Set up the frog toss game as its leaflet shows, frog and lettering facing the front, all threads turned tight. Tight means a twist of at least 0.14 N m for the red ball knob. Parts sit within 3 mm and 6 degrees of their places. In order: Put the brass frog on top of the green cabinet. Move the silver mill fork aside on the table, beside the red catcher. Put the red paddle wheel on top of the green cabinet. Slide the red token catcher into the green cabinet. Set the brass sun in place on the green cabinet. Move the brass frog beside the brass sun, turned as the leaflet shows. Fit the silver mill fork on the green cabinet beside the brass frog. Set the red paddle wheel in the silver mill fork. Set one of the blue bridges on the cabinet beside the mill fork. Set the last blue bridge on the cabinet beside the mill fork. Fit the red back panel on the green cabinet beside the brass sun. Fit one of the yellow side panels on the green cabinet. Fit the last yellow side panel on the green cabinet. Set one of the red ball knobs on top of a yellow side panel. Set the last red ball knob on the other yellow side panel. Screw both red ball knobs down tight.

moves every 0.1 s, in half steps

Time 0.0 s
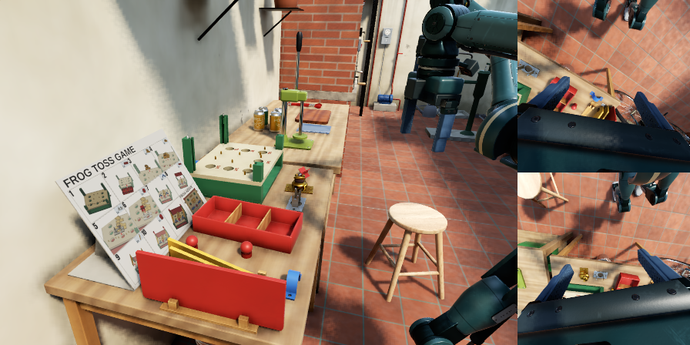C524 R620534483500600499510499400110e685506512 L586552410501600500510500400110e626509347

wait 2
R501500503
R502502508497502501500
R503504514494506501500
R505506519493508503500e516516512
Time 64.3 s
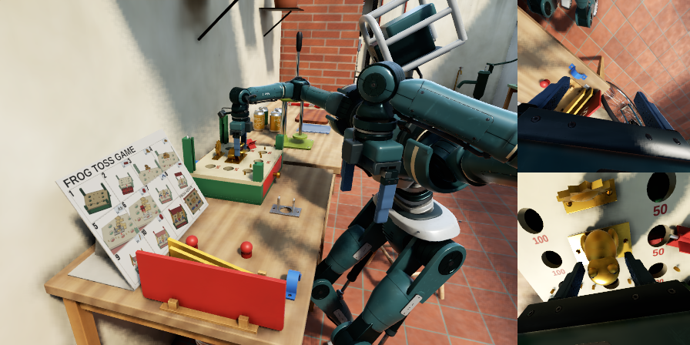C524 R485611552501600500528499596069e544556597 L550573382501600500524500403110e611542344

R502478501e503486499
R504456498500498500500e501484498
R516432489500490500500e501488498
R535424477501480498508
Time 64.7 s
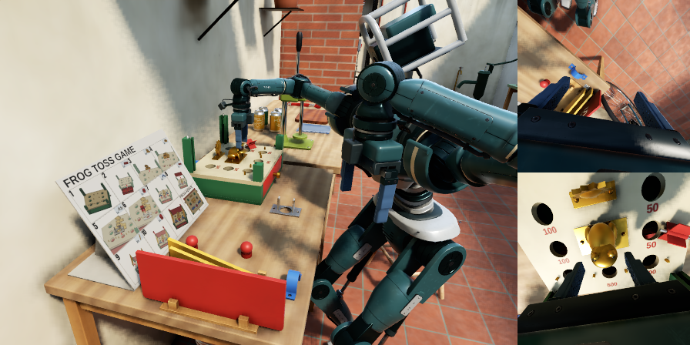C524 R487601550501600500523500597069e545554597 L550573382501600500524500403110e611542344

R567454452500460496500
R591494429500444493500
R599522415501434491500
R596532409501430491500
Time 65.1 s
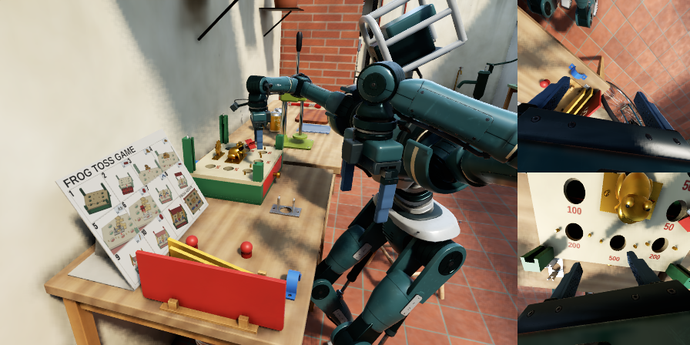C524 R505599535505600502483499599077e545553597 L550573382501600500524500403110e611542344

R588538404502426489500
R578542400504426490500e430470443
R568548394504424490500e413468420
R557552392504424490500e405474399
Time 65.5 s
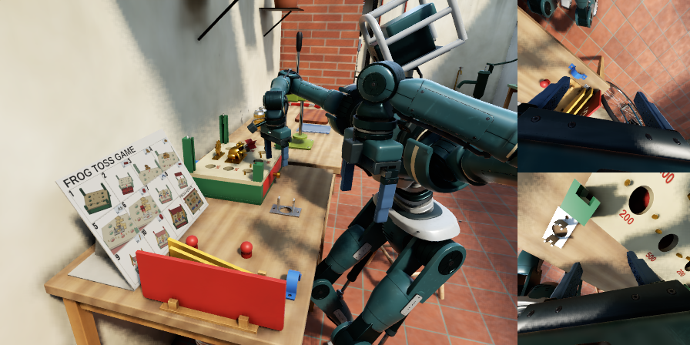C524 R519608514508599508435499576077e531547586 L550573382501600500524499403110e611542344

R544556393504428493500
R531558397504432493500
R519556408503442495500
R511550425502454497500
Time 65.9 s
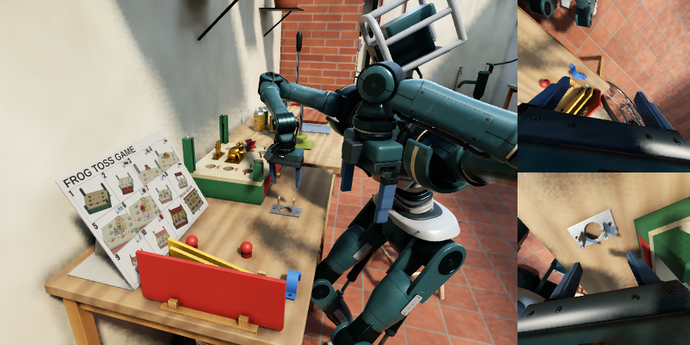C524 R525619494507598516408500540077e513547560 L550573382501600500524499403110e611542344

R505542449501468498500
R503532469500480500500
R499518486
hold
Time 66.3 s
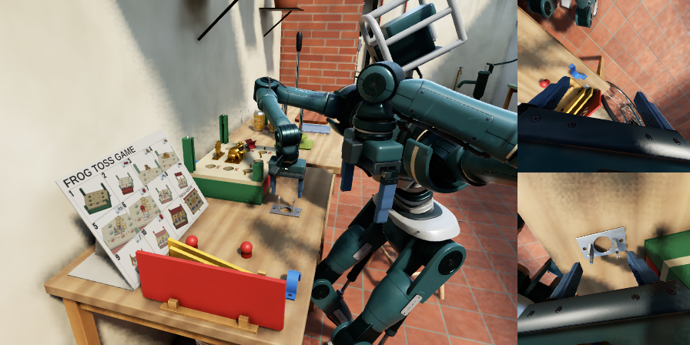C524 R525625488505598517404500528077e509550550 L550573382501600500524499403110e611542344

hold
hold
R500516500
R502530501501500498500
R501538503
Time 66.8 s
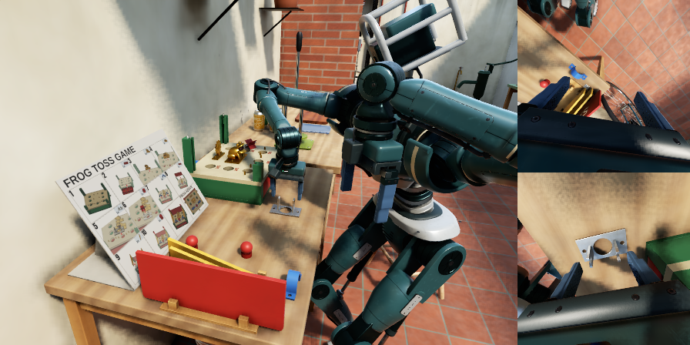C524 R526628488506598517404500528077e508552549 L550573382501600500524500403110e611542344

R501536503
R501532503498500499500e498512499
R500524500
R500512500
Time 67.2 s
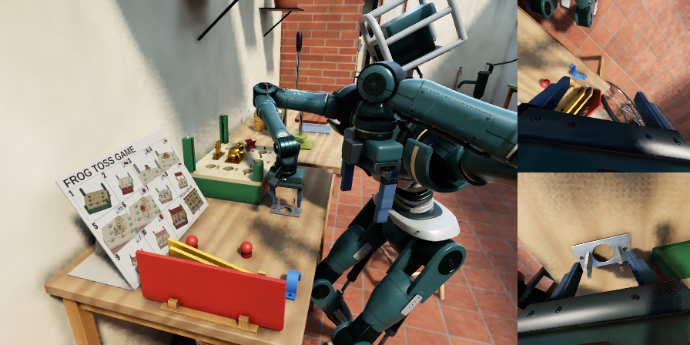C524 R526635489506598517404501528077e508555549 L550573382501600500524500403110e611542344

hold
hold
R500500500500500500460
R500500500500500500460
R500500500500500500460
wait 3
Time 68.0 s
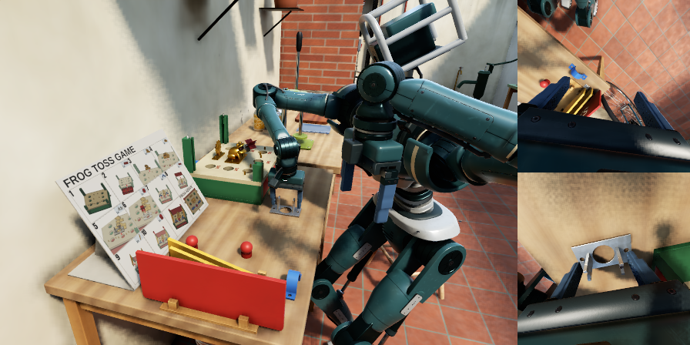C524 R526635489506598517404501528072e508556549 L550573382501600500524500403110e611542344

R500500500500500500460
R500500500500500500460
R500500500500500500460
R500500500500500500490
R500500500500500500490
R500500500500500500490
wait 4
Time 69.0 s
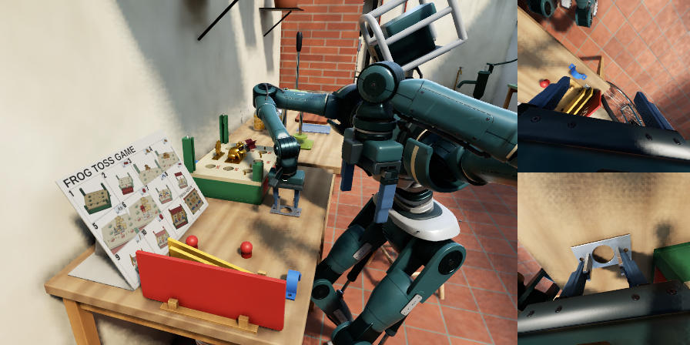C524 R526635489506598517404501528056e508555549 L550573382501600500524500403110e611542344

R502480508500504500500
R505458519500512500500
R507434542500528500500
R509420566501546498500
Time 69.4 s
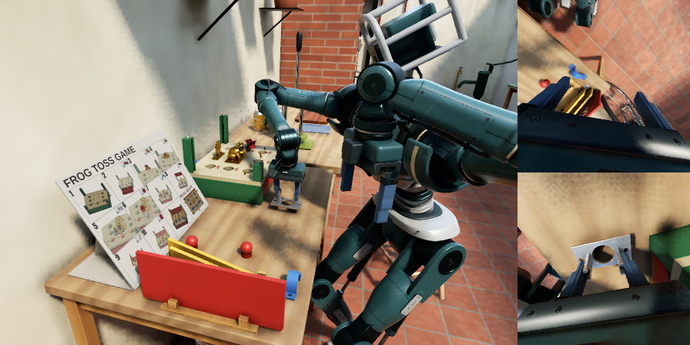C524 R527627493508598516407501537056e510552555 L550573382501600500524500403110e611542344

R504410585500558500500
R499410593502564501500
R488432596503570499500
R478460597503576499500
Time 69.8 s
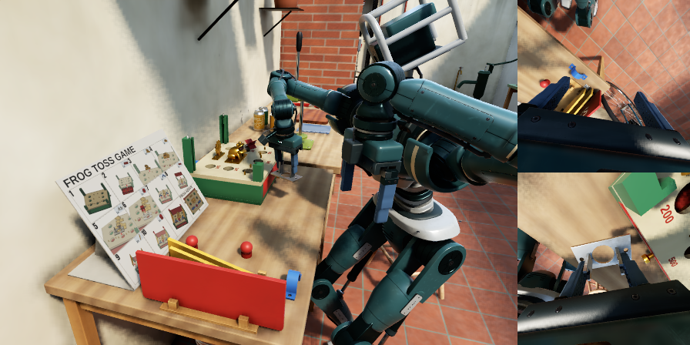C524 R526610511514598511433501574056e525547580 L550573382501600500524500403110e611542344

R464478597503580499500
R450486596503580499500
R437488591503578499500
R431490585502574501500
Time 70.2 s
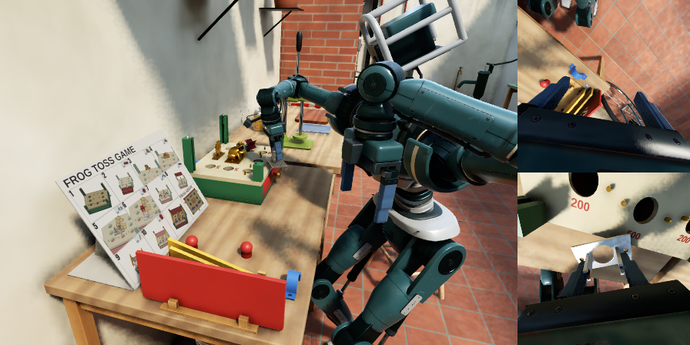C524 R517606531519598503483501599056e543554596 L550573382501600500524500403110e611542344

R430492572502564501500
R436496559502554501500
R449498541503538499500
R464498527502526501500
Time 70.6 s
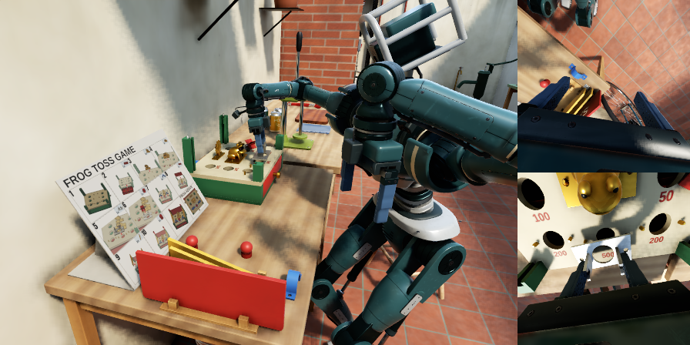C524 R505605544519598496522500598056e548557599 L550573382501600500524500403110e611542344

R480498513502514501500
R492500505
hold
hold
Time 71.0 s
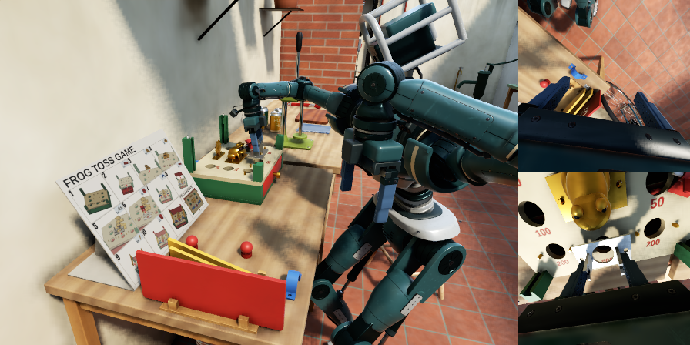C524 R502605546518598496528499596056e548557599 L550573382501600500524500403110e611542344

R501512503
R500522504499498502500
R501524503
R502520501
